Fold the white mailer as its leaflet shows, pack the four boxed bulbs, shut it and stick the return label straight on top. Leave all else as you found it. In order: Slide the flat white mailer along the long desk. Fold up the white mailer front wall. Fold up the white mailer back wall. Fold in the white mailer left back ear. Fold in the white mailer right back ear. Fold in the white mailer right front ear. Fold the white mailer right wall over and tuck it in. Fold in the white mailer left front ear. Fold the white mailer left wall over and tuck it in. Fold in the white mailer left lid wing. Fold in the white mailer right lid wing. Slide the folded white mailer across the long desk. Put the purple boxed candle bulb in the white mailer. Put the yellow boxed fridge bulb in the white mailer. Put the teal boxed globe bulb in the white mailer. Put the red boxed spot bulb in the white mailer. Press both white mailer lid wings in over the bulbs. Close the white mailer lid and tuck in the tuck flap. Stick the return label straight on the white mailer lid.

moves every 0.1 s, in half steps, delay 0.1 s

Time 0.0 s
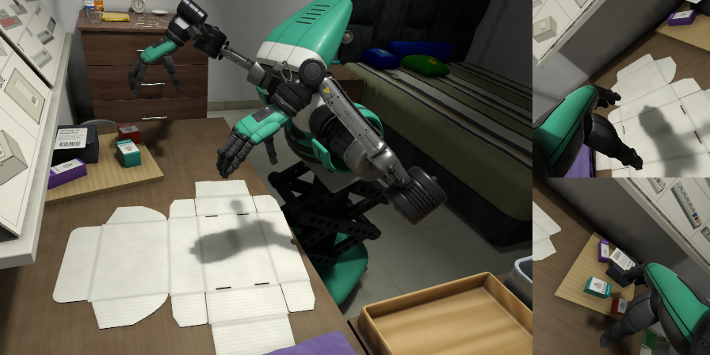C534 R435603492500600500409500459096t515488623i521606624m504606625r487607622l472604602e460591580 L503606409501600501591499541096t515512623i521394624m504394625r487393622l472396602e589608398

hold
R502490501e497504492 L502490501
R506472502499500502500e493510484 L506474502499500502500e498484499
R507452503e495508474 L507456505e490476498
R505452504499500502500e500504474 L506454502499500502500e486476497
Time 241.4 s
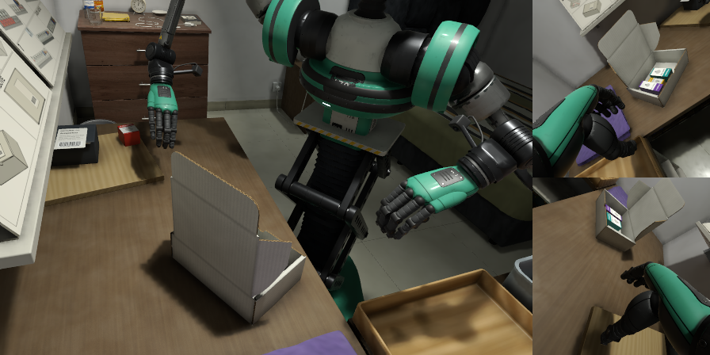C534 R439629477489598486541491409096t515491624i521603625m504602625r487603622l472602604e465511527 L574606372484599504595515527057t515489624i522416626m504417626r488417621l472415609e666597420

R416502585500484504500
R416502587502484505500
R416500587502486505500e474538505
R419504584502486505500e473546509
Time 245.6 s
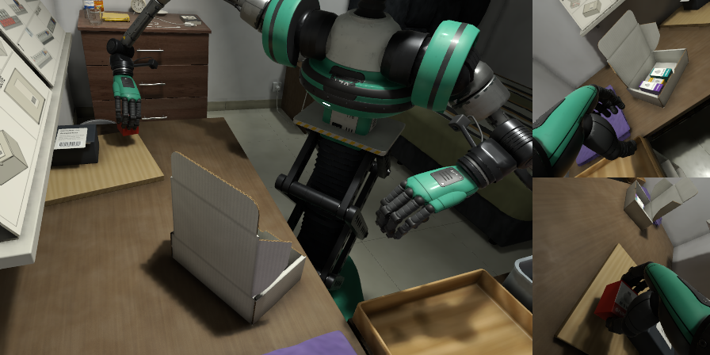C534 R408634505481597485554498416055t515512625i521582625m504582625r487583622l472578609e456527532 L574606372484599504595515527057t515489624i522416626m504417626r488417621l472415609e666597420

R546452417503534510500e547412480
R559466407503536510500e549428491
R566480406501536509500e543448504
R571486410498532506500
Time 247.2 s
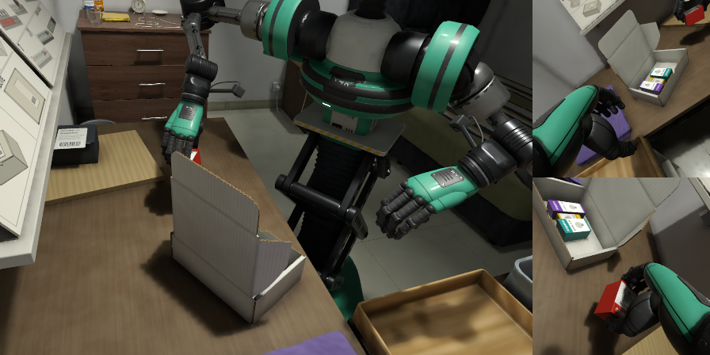C534 R470626437498600504480504402055t515512625i521582625m504582625r487583622l472578609e454575539 L573606372484599504595515527057t515489624i522416626m504417626r488417621l472415609e666597420

R597498442504520500500
R587504429502526512500
R571510414498534521500
R547516409497536525500
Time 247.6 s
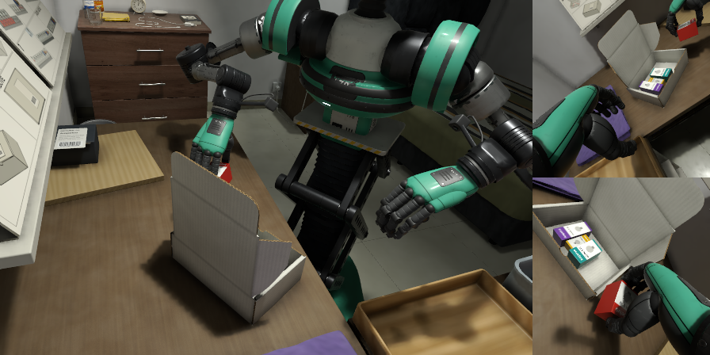C534 R489627422497600507461505408055t515512625i521582625m504582625r487583622l472578609e461602510 L574606372484599504595515527057t515489624i522416626m504417626r488417621l472415609e666596420

R524520413499534525500
R507520423499528523500
R499520437499524519500e532504425
R495512464499514513500
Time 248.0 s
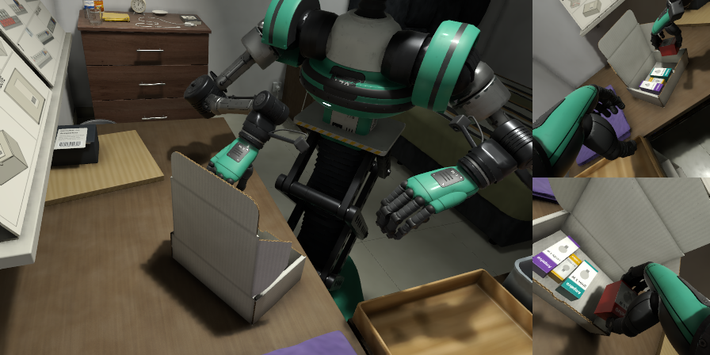C534 R493630404482598508440496420055t515512625i521582625m504582625r487583622l472578609e471607487 L574606372484599504595515527057t515489624i522416626m504417626r488417621l472415609e666596420

R496506488
hold
R499500502498500499500
hold
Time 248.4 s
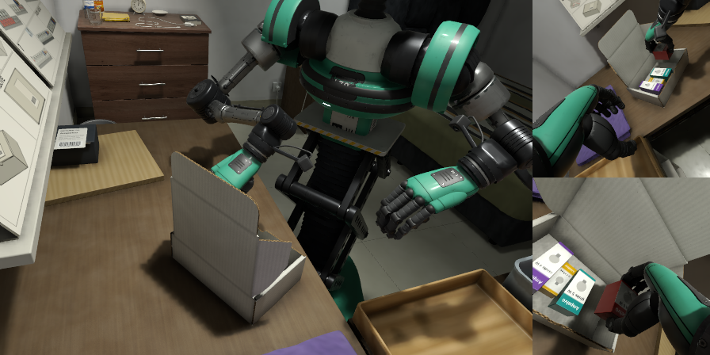C534 R492632401479597509437493423055t515512625i521582625m504582625r487583622l472578609e472607486 L574606372484599504595515527057t515489624i522416626m504417626r488417621l472415609e666597420

R498504499
R496522494
R494540489
R495552491
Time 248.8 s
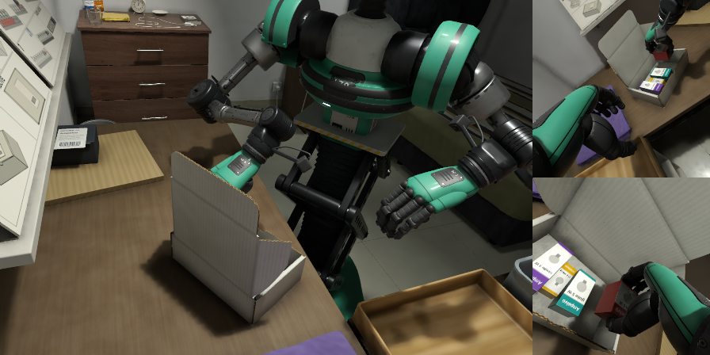C534 R491635400479597509437493423055t515512625i521582625m504582625r487583622l472578609e472608486 L574606372484599504595515527057t515489624i522416626m504417626r488417621l472415609e666597420

R497558497
R500558500
R502552501
R503542499
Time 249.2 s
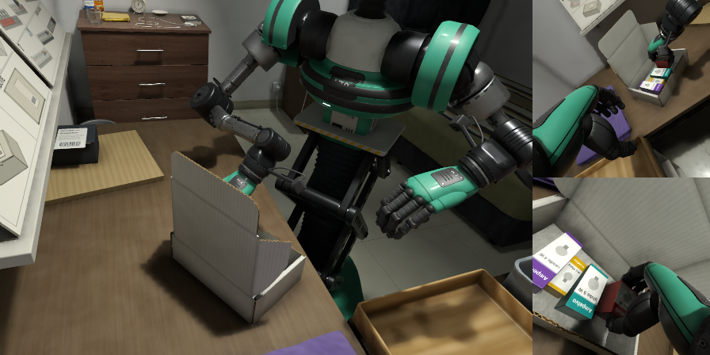C534 R491647399479597509437494423055t515512625i521582625m504582625r487583622l472578609e474611489 L574606372484599504595515527057t515489624i522416626m504417626r488417621l472415609e666597420

R503530497
R503516497
hold
Rt499512499i499493500r501498500
